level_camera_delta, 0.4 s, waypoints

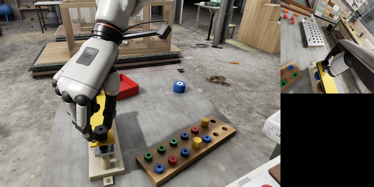R -94 286 319, -1 100 1, -51 0 -86, 12, tips 22 42 176, 22 87 177, 9 64 89, -14 60 80, -31 59 72. Base. Camera 1284, 0 52 86, 100 1 0

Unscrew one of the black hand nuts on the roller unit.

R500500501499471499501t500499500i500501500m500500500r500500499l501500500 B500500500
